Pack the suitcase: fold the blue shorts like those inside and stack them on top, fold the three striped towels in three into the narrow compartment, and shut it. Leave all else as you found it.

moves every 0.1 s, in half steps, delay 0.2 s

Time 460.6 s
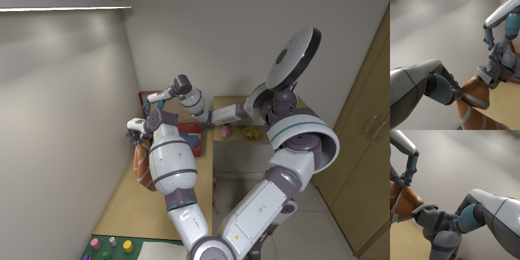C534 R434627469459591494410459485000t526552653i524574657m506566652e517679536 L428627413466593518582538457000t533451653i532430657m506444651e503638294

hold
hold
hold
hold
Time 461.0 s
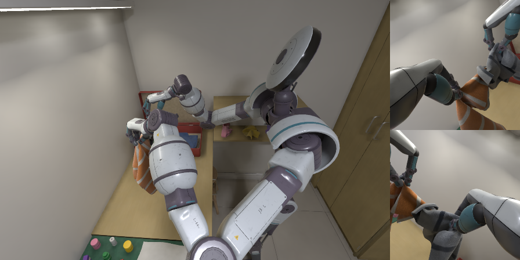C534 R434627469459591494410459485000t526552653i524574657m506566652e517679536 L428627413466593518582538457000t533451653i532430657m506444651e503638294

hold
hold
hold
hold
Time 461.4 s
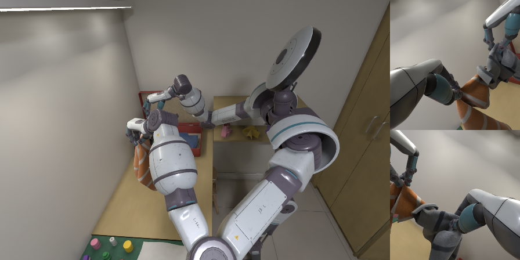C534 R434627469459591494410459485000t526552653i524574657m506566652e517679536 L428627413466593518582538457000t533451653i532430657m506444651e503638294

hold
hold
hold
hold
